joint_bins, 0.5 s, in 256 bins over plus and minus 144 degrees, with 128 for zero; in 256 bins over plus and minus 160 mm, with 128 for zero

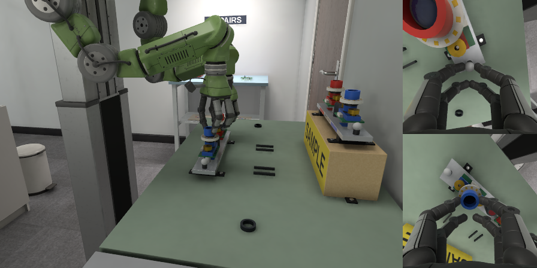R joints -18 -46 66 89 125 140 11, 336 -118 124, 0 -1 -100, -68 74 0, 29, tips 19 -22 147, 18 23 147, -18 13 144, -18 -13 144. L joints -17 -23 18 113 124 141 116, 328 129 62, 0 2 -100, -91 42 1, 13, tips 19 14 146, 18 -15 146, -18 -6 142, -18 5 142. Torso joints 808. Base. Camera 471 -873 366, -22 92 -33, 97 22 -2

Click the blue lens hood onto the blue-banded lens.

128 128 128 128 128 128 128 81 128 121 128 128 135 128 128 136 129 128 121 129 128 128 128 128 129 127 128 23 128 139 132 128 112 135 128 120 131 128 136 131 128 128 128 128
